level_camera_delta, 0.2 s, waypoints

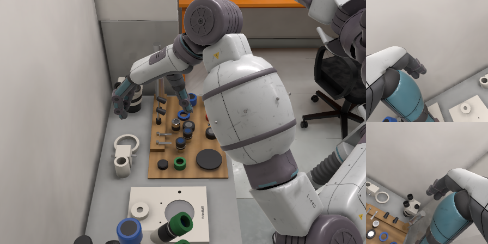R 55 499 1105, 0 100 0, -100 0 -1, 119, tips 21 -14 152, 34 129 154, 9 130 155. L -63 546 601, 0 100 0, 100 0 1, 119, tips 22 14 152, 30 -130 154, 6 -130 154. Base. Camera 1893, 0 70 71, 100 0 0

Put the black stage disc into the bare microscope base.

R500544455500482500491t500508502i500493501m500494500 L500500500500500500500 B500500500
